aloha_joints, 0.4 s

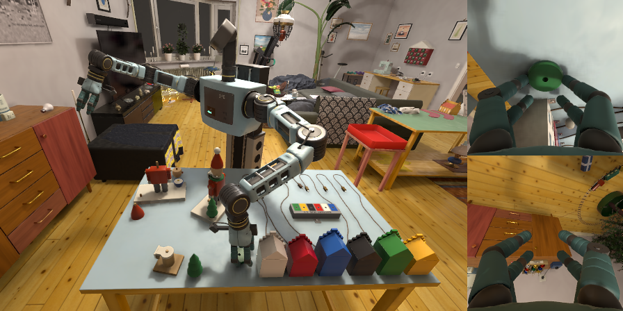R joints 112 69 -93 97 81 -86 -32, 554 -387 303, 45 -12 -88, 47 87 12, 40, tips 18 -28 131, 19 28 131, -19 27 131, -19 -27 131. L joints 77 72 -95 89 -102 81 -127, 439 462 19, -11 18 -98, -84 -53 0, 47, tips 18 32 131, 19 -32 131, -19 -27 131, -19 27 131. Torso joints 632. Base. Camera 790 694 607, -66 -57 -49, -67 74 5
[1.335, 1.254, -1.662, 1.561, -1.779, 1.417, -2.224, 0.42, 0.018, 0.032, 0.131, 0.019, -0.032, 0.131, -0.019, -0.027, 0.131, -0.019, 0.027, 0.131, 1.962, 1.200, -1.622, 1.699, 1.421, -1.504, -0.562, 0.35, 0.018, -0.028, 0.131, 0.019, 0.028, 0.131, -0.019, 0.027, 0.131, -0.019, -0.027, 0.131, 0.632, 0.000, 0.000, 0.000]

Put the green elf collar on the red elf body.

[1.347, 1.264, -1.654, 1.574, -1.777, 1.436, -2.224, 0.29, 0.018, 0.029, 0.131, 0.019, -0.027, 0.131, -0.019, -0.028, 0.131, -0.019, 0.027, 0.131, 1.962, 1.200, -1.622, 1.699, 1.421, -1.504, -0.562, 0.35, 0.018, -0.028, 0.131, 0.019, 0.028, 0.131, -0.019, 0.028, 0.131, -0.019, -0.027, 0.131, 0.632, 0.000, 0.000, 0.000]
